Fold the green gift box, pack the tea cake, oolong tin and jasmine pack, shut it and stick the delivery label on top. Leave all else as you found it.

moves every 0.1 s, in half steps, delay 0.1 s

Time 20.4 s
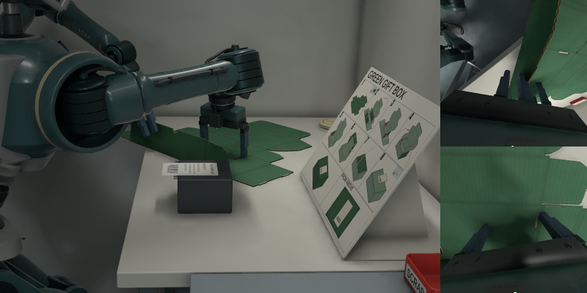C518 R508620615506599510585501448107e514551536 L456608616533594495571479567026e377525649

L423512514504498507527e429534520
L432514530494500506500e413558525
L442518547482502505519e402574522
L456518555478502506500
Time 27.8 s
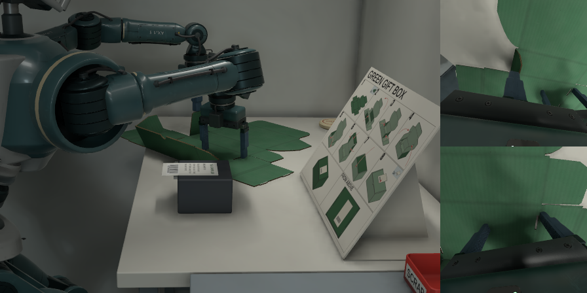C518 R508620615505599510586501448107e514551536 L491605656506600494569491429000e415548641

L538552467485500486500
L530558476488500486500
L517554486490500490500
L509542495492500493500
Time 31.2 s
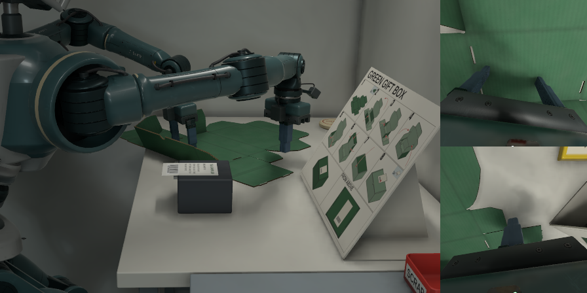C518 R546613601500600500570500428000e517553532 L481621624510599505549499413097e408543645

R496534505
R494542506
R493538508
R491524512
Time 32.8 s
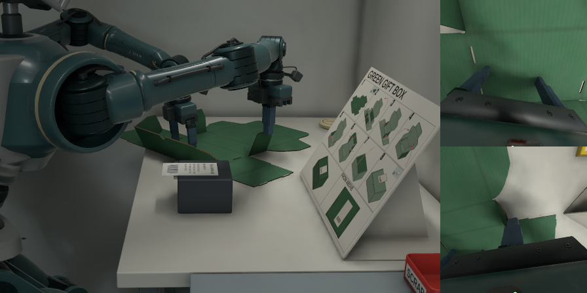C518 R533604613500600501570501429000e511549541 L481621624510599505549499413097e408543645

R454510552511500512500e484504521
R457526550515500514500
R461540545515500514500
R468552537513500515500
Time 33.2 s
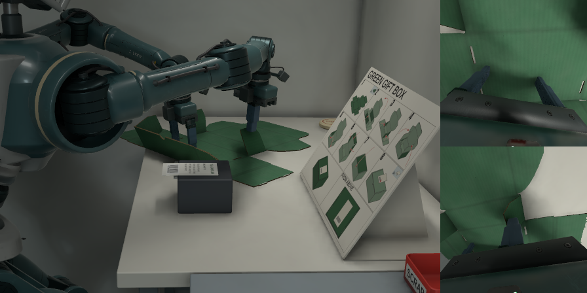C518 R523608623490599511569514429000e508552545 L481621624510599505549499413097e408543645

R476560527512500514500
R488554519510500510500
R496544509507500508500
R500526504
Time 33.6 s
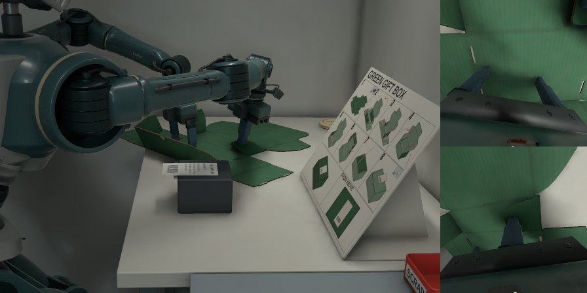C518 R519618627482597518568525431000e509559545 L481621624510599505549499413097e408543645

hold
hold
R497488499
R492460498
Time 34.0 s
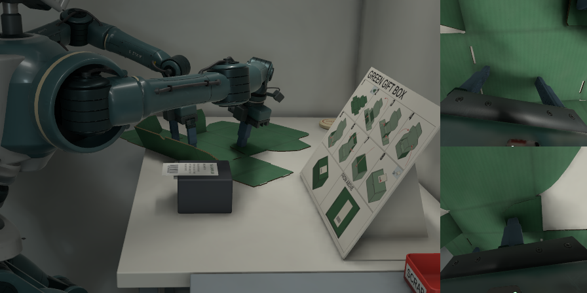C518 R519617627482597518567526431000e509559544 L481621624510599505549499413097e408543645

R491440496
R491438489500504500510
R491446464498520504508
R490454439496538505512
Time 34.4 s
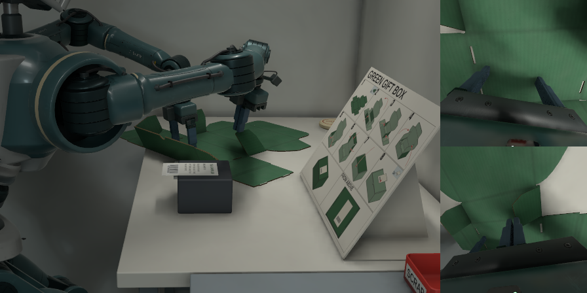C518 R516604623483597519563526427009e513551538 L481621624510599505549499413097e408543645

R490462418494554506500e541456403
R489468407492562507513e534456398
R487470401491564508500
R485474401491564508504
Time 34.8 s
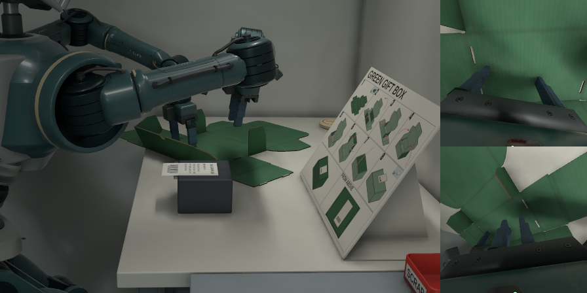C518 R513595603488597521525524406024e520543517 L481621624510599505549499413097e408543645

R472488406491566508500
R457502409491570508503
R446510413489570509500e497480430
R440514415489570509503e494480437
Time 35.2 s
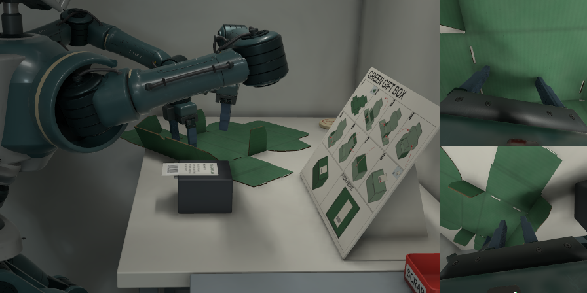C518 R504594583493598520476518405030e521538498 L481621624510599505549499413097e408543645

R438516416490570506500
R440520419490568506500
R454538439492552507500
R473558460494534506500
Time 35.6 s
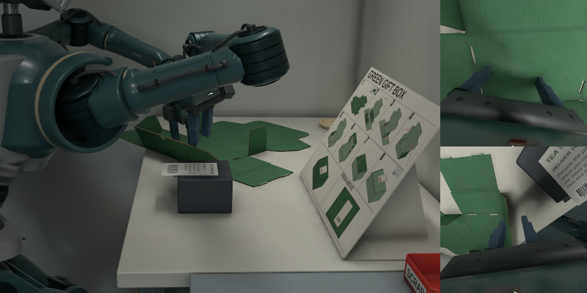C518 R491598566498599516434511426033e520537488 L481621624510599505549499413097e408543645

R493572483
R510572501498504501500e508520509
R537548516
R558518525500500500513
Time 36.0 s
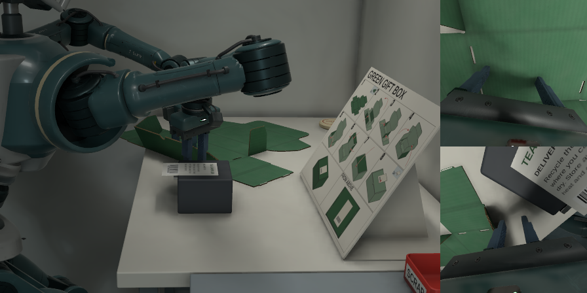C518 R493611565498599515429509430033e522541489 L481621624510599505549499413097e408543645

R554506529
R538506531501500502524
R524510530503500505500
R515510531508500509522
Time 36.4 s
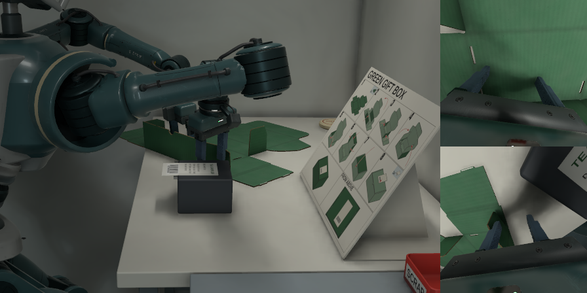C518 R501612571496598517429510430061e522543491 L481621624510599505549499413097e408543645

R503508533509500511500
R493506536509500511519
R482506538510498510500
R474504540510498510503
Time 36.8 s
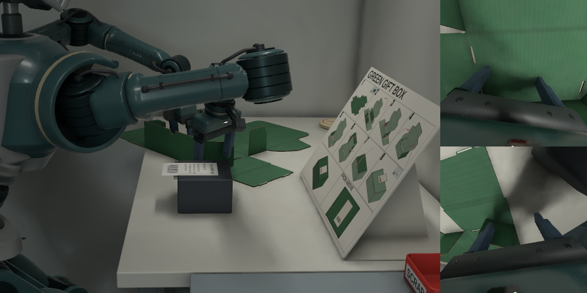C518 R499612578489596524429509430088e523546493 L481621624510599505549499413097e408543645

R470504540508498509500e501498530
R469502538506500506487
R471502535
R477502529500500500482
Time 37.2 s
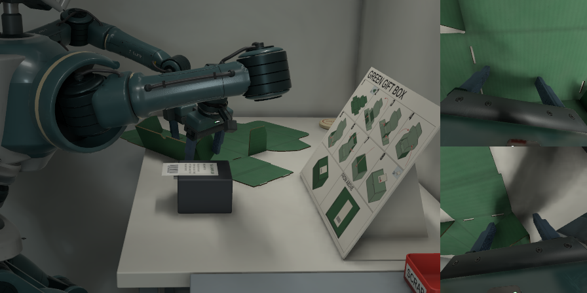C518 R492613586485595528428509431075e523545500 L481621624510599505549499413097e408543645

R485502522
R487502517500500500480
R489502513
R491500512499500503490
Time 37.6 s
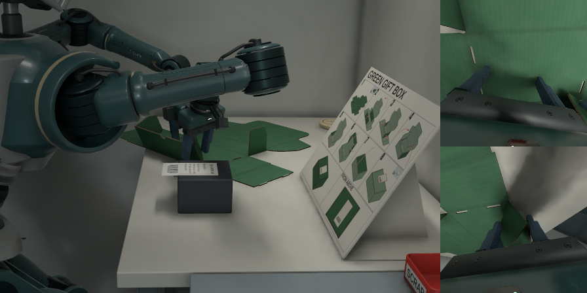C518 R489612589485595528428510431046e523544505 L481621624510599505549499413097e408543645

R494500513499500503486
R496502509500500500490
R500500507500500500483
R500496504500498500473
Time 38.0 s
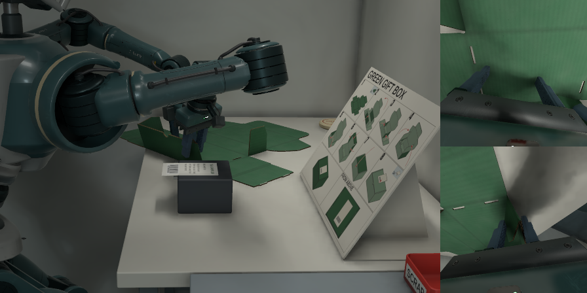C518 R487612591485595528428509431028e522544507 L481621624510599505549499413097e408543645

R501496506
R500496504498500501500
hold
R497498499 L499538503
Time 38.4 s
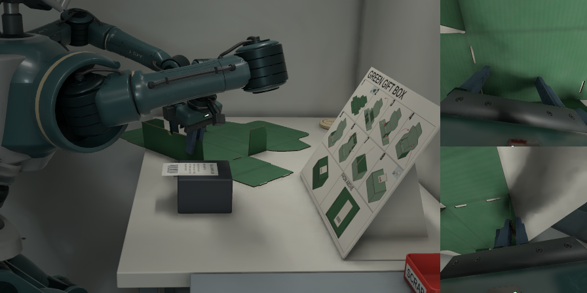C518 R488611592486595529428510431010e522544507 L481621624510599505549499413097e408543645

hold
hold
R508504502499498503516
R518510503499496503532
R528512500
